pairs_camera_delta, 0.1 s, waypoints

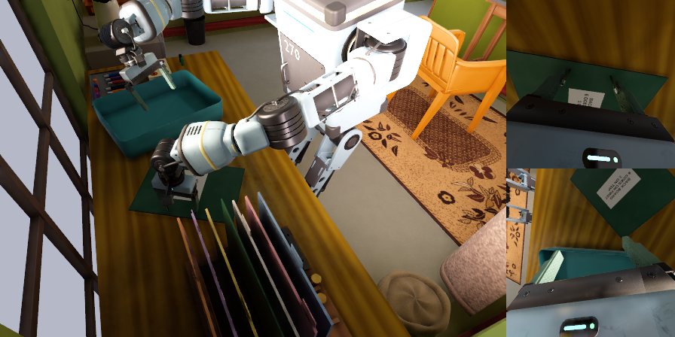R -305 -235 1002, 39 70 59, -61 68 -41, 110. L -224 109 945, -2 67 74, -98 -16 11, 92. Base. Camera 813, 2 -68 -73

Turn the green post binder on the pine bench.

R: position x=+0 y=+0 z=+0 rotation rx=+0.0 ry=-0.6 rz=-0.4 | L: position x=+2 y=-7 z=+6 rotation rx=+0.0 ry=+4.9 rz=+5.9 grip=-2 | base forward=+0 left=+0 turn_left=+0.0
